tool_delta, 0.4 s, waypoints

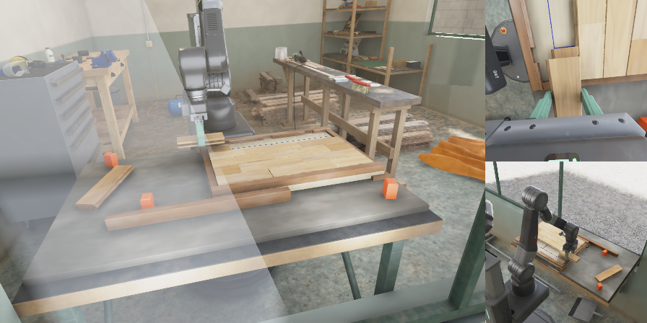R -145 340 881, -1 100 0, 20 0 -98, 55. Base. Camera 1226, -2 43 90, 100 5 0

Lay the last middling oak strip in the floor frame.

R623488504499500499490 B500500500
